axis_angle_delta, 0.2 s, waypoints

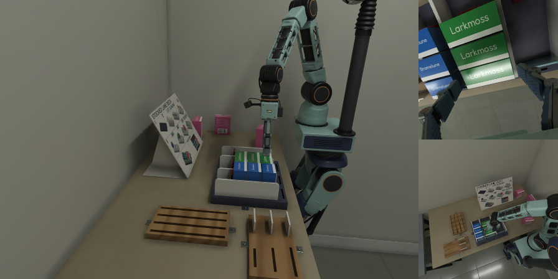R 262 327 136, -1 13 -99, -5 -99 -13, 110. Base. Camera 365 1412 570, 10 -93 -35, -99 -11 2

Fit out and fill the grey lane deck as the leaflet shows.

position: 2.4 -3.7 2.0; rotation: -0.04 0.11 -0.99 13.1
base: 0.0 -0.1 0.0
